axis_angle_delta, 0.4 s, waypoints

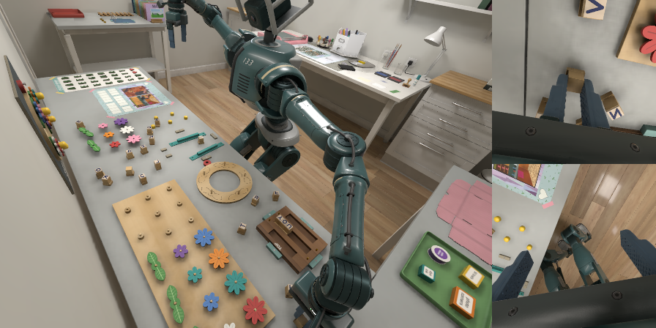R 331 -331 282, 0 -1 -100, -51 -86 1, 110. L 186 787 30, 1 -1 -100, 35 -94 1, 18. Base. Camera 423 861 598, -31 -68 -66, -94 30 13

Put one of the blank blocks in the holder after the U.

left position: 0.0 0.0 2.0; gripper: 1.0
base: 0.0 0.0 0.0
